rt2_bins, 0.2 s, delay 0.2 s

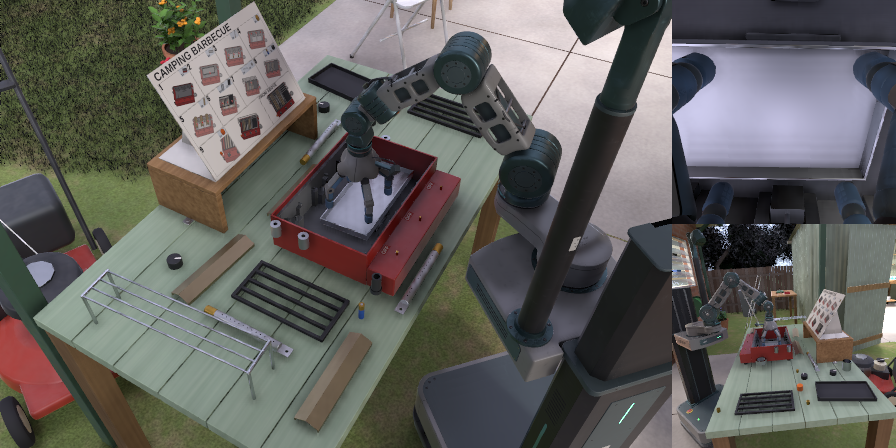R 486 332 82, 2 -2 -100, 2 100 -2, 140, tips 0 -79 157, 80 0 158, 0 80 158, -80 0 158. Base. Camera -599 712 1167, 67 -19 -72, -29 -96 -1

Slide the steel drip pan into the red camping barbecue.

0 128 128 128 128 128 128 59 128 129 128 125 128 128 128 125 128 131 128 128 128 128 128
